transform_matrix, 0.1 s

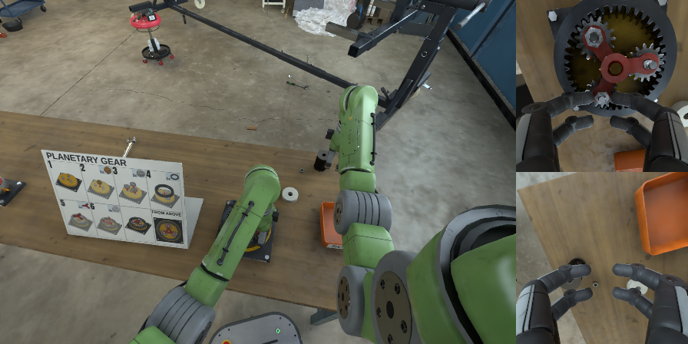R 550 -396 131, 0 0 -100, -82 57 0, 27, tips 19 -21 131, 18 21 131, -18 22 131, -18 -21 130. L 387 -93 71, -1 1 -100, 85 -53 -1, 21, tips 19 19 130, 18 -18 130, -18 -19 130, -18 19 130. Base. Head -13 53. Camera 106 -19 757, 59 -14 -80, -23 -97 0
right matrix: -0.569 -0.822 -0.002 0.550 -0.822 0.569 0.001 -0.396 0.000 0.002 -1.000 0.131; gripper: 0.027; thumb: 0.019 -0.021 0.131; index: 0.018 0.021 0.131; middle: -0.018 0.022 0.131; ring: -0.018 -0.021 0.130
left matrix: 0.527 0.850 -0.005 0.387 0.850 -0.527 0.005 -0.093 0.001 -0.007 -1.000 0.071; gripper: 0.021; thumb: 0.019 0.019 0.130; index: 0.018 -0.018 0.130; middle: -0.018 -0.019 0.130; ring: -0.018 0.019 0.130
base: 0.000 0.000 0.000
head: -0.230 0.920

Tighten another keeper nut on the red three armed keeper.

right index: 0.018 0.022 0.131; ring: -0.018 -0.022 0.130
left matrix: 0.204 0.979 0.001 0.393 0.979 -0.204 0.004 -0.095 0.004 0.000 -1.000 0.070; index: 0.018 -0.019 0.130
